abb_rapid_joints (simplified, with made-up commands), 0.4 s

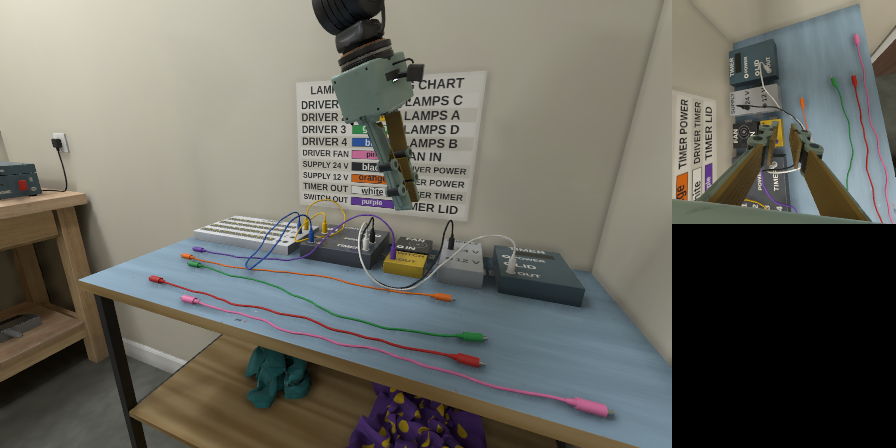R joints 34 39 95 -14 26 -97, 779 -548 1039, 22 -28 -93, -93 23 -29, 23. Torso joints 145. Camera 185 -648 1155, 89 36 -29, 38 -92 0
MoveAbsJ [33.9,39.0,95.2,-14.0,26.4,-96.8], v10, fine, tool0;
g_MoveTo 23.3;
Set_torso [144.7];

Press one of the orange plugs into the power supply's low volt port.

MoveAbsJ [28.7,40.8,98.9,-50.8,27.9,-67.2], v400, fine, tool0;
